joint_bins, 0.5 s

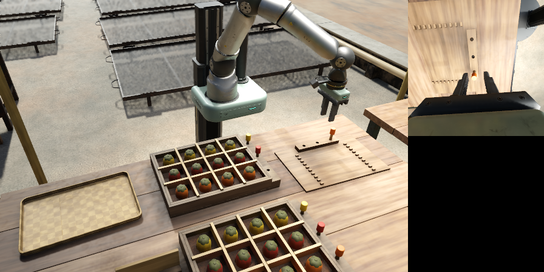R joints 4 29 40 98 -21 60 134, 502 225 141, 0 0 -100, -100 2 0, 36. Torso joints 466. Base. Camera 1298 -570 802, -75 29 -59, 36 93 -1

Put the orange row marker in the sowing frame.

109 146 120 118 119 122 141 82 128 128 128 128
